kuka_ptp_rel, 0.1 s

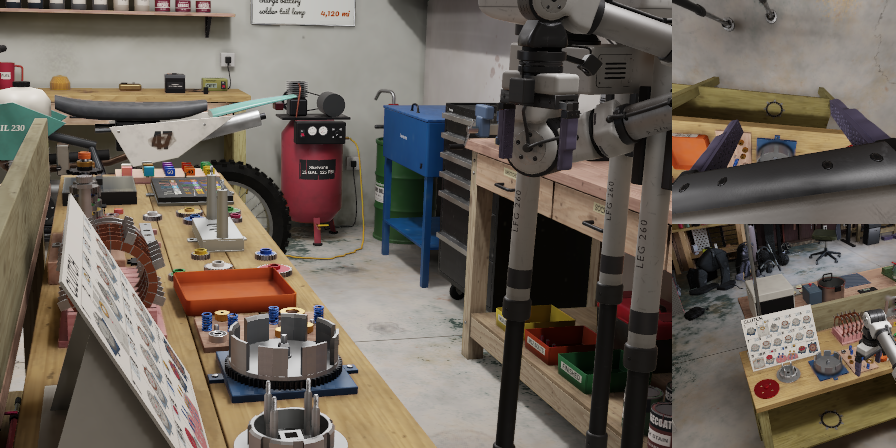R joints -111 107 55 126 -125 -106 -25, 464 206 315, 0 0 -100, 0 100 0, 110. Torso joints 674. Base. Camera 1466 1204 511, -54 -82 -22, -84 55 2

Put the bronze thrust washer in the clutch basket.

PTP_REL {A1 0.03, A2 0.06, A3 -0.03, A4 0.05, A5 -0.04, A6 0.03, A7 -0.09}
SET_base({forward 16.8, left 15.4, turn_left -1.68})
